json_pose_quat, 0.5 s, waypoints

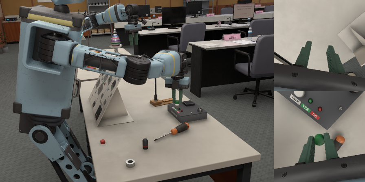R 563 -113 115, 0 -1 -100, 87 -49 1, 21. L 422 402 331, 1 0 -100, -76 -65 -1, 34. Base. Camera 212 -1325 608, 12 94 -33, 99 -14 -4
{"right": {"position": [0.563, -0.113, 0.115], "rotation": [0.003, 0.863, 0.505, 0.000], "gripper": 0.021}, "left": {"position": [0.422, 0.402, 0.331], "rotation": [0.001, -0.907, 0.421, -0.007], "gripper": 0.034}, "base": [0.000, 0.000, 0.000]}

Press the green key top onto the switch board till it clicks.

{"right": {"position": [0.563, -0.112, 0.115], "rotation": [0.003, 0.863, 0.505, 0.001], "gripper": 0.000}, "left": {"rotation": [0.001, -0.907, 0.421, -0.006]}, "base": [0.019, -0.005, 0.127]}
